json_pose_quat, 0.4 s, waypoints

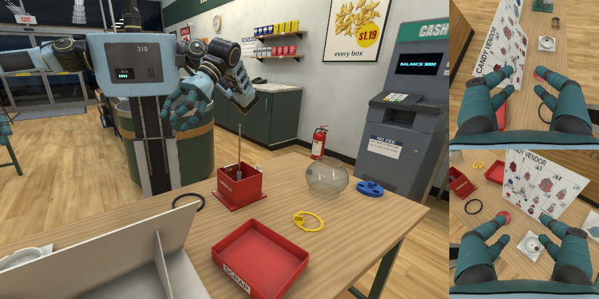R 514 -261 364, 37 63 -68, 87 -50 0, 52, tips 19 -35 131, 19 33 132, -19 33 132, -19 -33 131. L 512 149 385, 36 -63 -69, -87 -50 0, 33, tips 19 25 131, 19 -25 131, -19 -25 131, -19 25 131. Base. Camera 1042 183 519, -91 15 -38, 17 98 -1
{"right": {"position": [0.514, -0.261, 0.364], "rotation": [0.199, -0.793, -0.460, -0.346], "gripper": 0.052, "thumb": [0.019, -0.035, 0.131], "index": [0.019, 0.033, 0.132], "middle": [-0.019, 0.033, 0.132], "ring": [-0.019, -0.033, 0.131]}, "left": {"position": [0.512, 0.149, 0.385], "rotation": [0.200, 0.796, -0.458, 0.342], "gripper": 0.033, "thumb": [0.019, 0.025, 0.131], "index": [0.019, -0.025, 0.131], "middle": [-0.019, -0.025, 0.131], "ring": [-0.019, 0.025, 0.131]}, "base": [0.000, 0.000, 0.000]}

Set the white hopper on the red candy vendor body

{"right": {"position": [0.526, -0.297, 0.198], "rotation": [0.196, -0.802, -0.417, -0.380], "gripper": 0.112, "thumb": [0.019, -0.066, 0.131], "index": [0.019, 0.066, 0.131], "middle": [-0.019, 0.066, 0.131], "ring": [-0.019, -0.065, 0.131]}, "left": {"position": [0.512, 0.149, 0.386], "thumb": [0.019, 0.024, 0.131]}}
